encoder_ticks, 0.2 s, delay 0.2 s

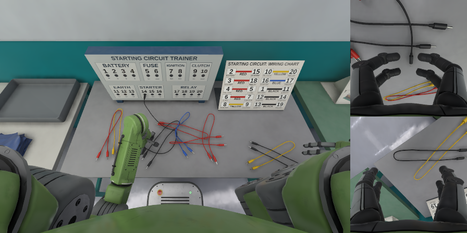R joints 70 7 48 63 66 -152 -67, 252 -646 979, 6 -3 -100, 49 87 0, 126, tips 18 -74 147, 18 74 147, -18 74 147, -18 -74 147. L joints -11 -37 46 98 126 135 111, 349 161 871, 4 6 -100, -87 49 0, 33, tips 19 24 131, 18 -24 130, -18 -24 131, -18 24 131. Torso joints 772. Base. Head 0 60. Camera 97 -2 1602, 50 0 -87, 0 -100 0
2849,2126,2592,2760,2804,321,1291,126,18,-74,147,18,74,147,-18,74,147,-18,-74,147,1921,1630,2571,3168,3478,3582,3307,33,19,24,131,18,-24,130,-18,-24,131,-18,24,131,772,0,0,2048,2049,2731

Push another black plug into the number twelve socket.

2849,2126,2592,2760,2804,321,1291,126,18,-74,147,18,74,147,-18,74,147,-18,-74,147,1918,1625,2553,3178,3493,3566,3324,32,19,24,131,18,-24,130,-18,-24,131,-18,24,131,772,0,0,2048,2049,2730
